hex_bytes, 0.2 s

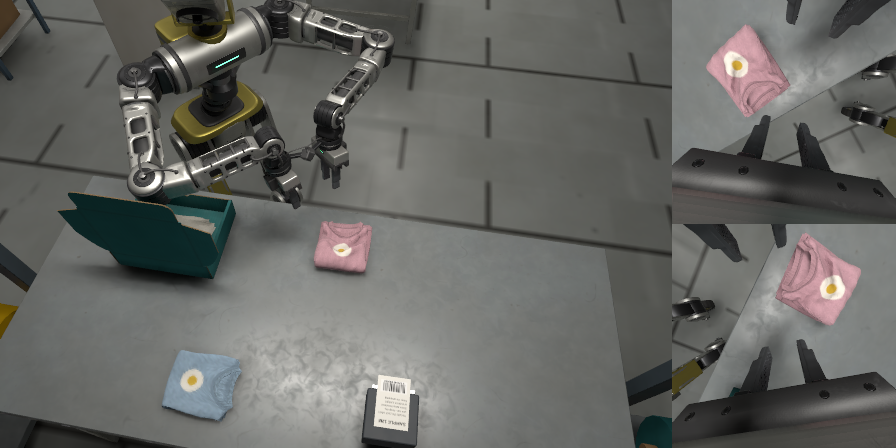R -119 1047 747, 19 98 -10, 53 -18 -83, 36. L -14 1048 815, 2 98 -21, -56 18 81, 38. Base. Camera 1207, 0 84 54, 100 0 0

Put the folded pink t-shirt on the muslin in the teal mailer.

88D84B8758027CE935AC475F70C8777B0832934A62800800800
